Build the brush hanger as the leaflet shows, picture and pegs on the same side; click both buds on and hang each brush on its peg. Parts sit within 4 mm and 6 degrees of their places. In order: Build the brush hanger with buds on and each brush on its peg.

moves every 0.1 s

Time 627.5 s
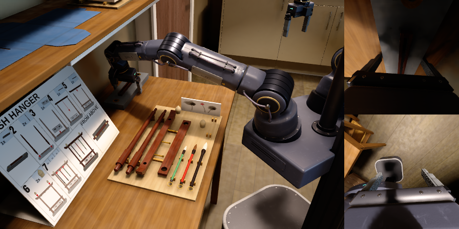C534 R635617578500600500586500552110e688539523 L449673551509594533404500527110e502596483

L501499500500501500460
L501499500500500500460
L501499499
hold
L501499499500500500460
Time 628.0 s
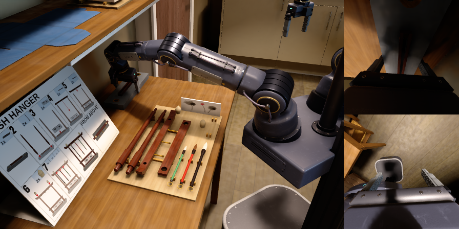C534 R635617578500600500586500552110e688539523 L449673551510594533404500528090e502597484

L501499499500500500490
L501499499500500500490
L501499499500500500490
hold
hold
hold
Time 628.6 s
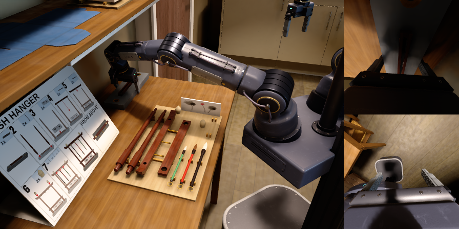C534 R635617578500600500586500552110e688539523 L449673551510594533404500528090e502597484

hold
L507498500500504500500
L513497499500509500500
L522497498500515500500
L528497498500519500500
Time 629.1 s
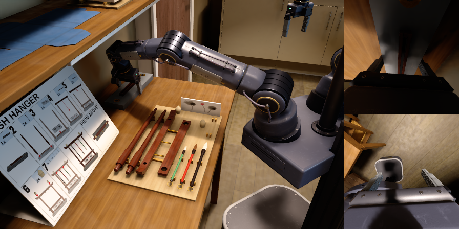C534 R634617578500600500586500552110e688539523 L454673550513594531408500540090e502594482

L531497498500520499500
L531496499500520499500
L532496499501519499500
L533496499500520499500
L533496500500520499500
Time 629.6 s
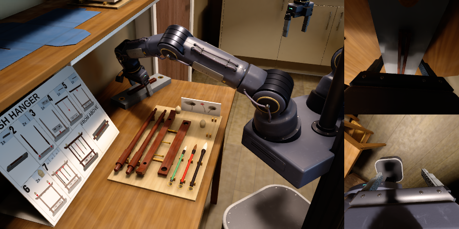C534 R634617578500600500586500552110e688539523 L467673549522594524425500567090e503589480

L534496501501519499500
L538495501501520499500
L538496501501519499500
L539496501500519499500
L537496501501519499500
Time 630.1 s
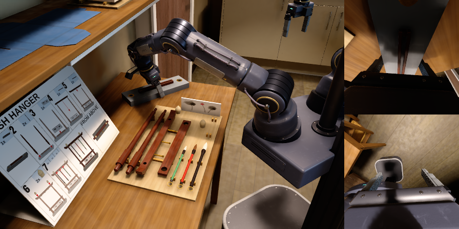C534 R634617578500600500586500552110e688539523 L484673548528595516450500587090e505584479

L537496501501519499500
L536496499499519498500
L525496501501512498500
hold
hold
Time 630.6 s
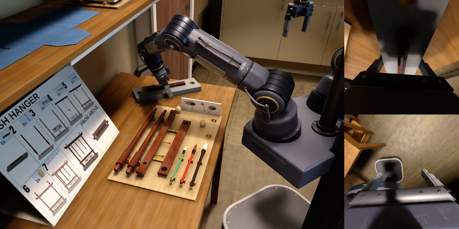C534 R635617578500600500586500552110e688539523 L494673548532594511468500595090e507581480

hold
L515495498500503500500
L528494495500505500500
L537494493500507499500
L536494493500506499500
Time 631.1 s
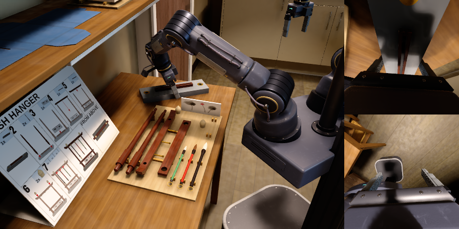C534 R635617578500600500586500552110e688539523 L504673546532594509474499596090e508577478

L535494493499504499500
L536493493500503499500
L536494492500503499500
L536494491500503500500
L534494492500503500500
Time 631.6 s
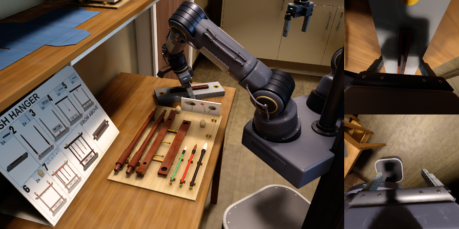C534 R635617578500600500586500552110e688539523 L521673542532594508478500598090e512571476

L531494492
L524495493
L518495495500501499500
L510495497
L505495498
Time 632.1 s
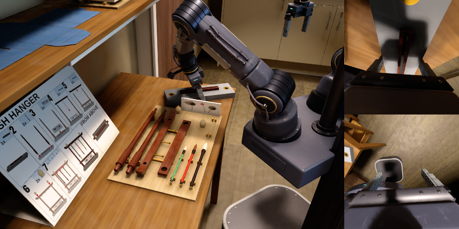C534 R635617578500600500586500552110e688539523 L530673540533594507479500598090e515567476

hold
hold
L500495500500500500520
hold
hold
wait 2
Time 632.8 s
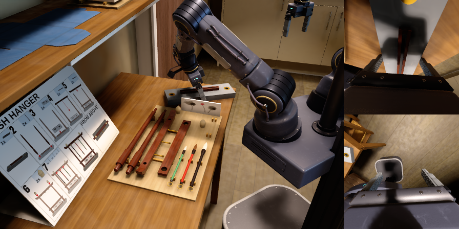C534 R635617578500600500586500552110e688539523 L530672540533594507480500598110e515567475

hold
L501497498
L500478498
L499460497499500501460
L495462492498498502460
